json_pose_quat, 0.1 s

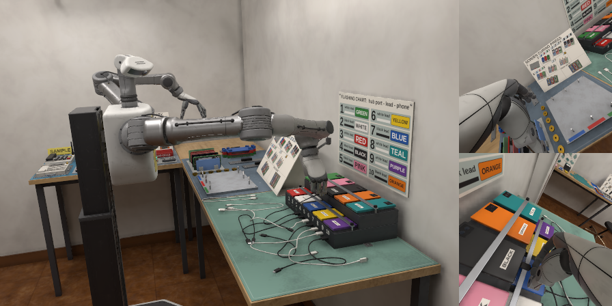R 721 -279 117, 13 25 -96, -13 -95 -27, 0, tips 19 45 123, 20 59 124, 7 48 70, -11 45 62. L 356 449 333, 0 0 -100, -100 0 0, 104, tips 9 10 133, 25 -112 135, 6 -113 135, -11 -113 131. Base. Camera 86 -1536 633, 22 95 -24, 97 -24 -5
{"right": {"position": [0.721, -0.279, 0.117], "rotation": [0.131, -0.987, 0.074, -0.057], "gripper": 0.000, "thumb": [0.019, 0.045, 0.123], "index": [0.020, 0.059, 0.124], "middle": [0.007, 0.048, 0.070], "ring": [-0.011, 0.045, 0.062]}, "left": {"position": [0.356, 0.449, 0.333], "rotation": [0.001, 0.707, -0.707, -0.001], "gripper": 0.104, "thumb": [0.009, 0.010, 0.133], "index": [0.025, -0.112, 0.135], "middle": [0.006, -0.113, 0.135], "ring": [-0.011, -0.113, 0.131]}, "base": [0.000, 0.000, 0.000]}

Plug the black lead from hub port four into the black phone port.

{"right": {"thumb": [0.018, 0.040, 0.123], "index": [0.019, 0.063, 0.124], "middle": [0.007, 0.047, 0.074], "ring": [-0.011, 0.044, 0.066]}}
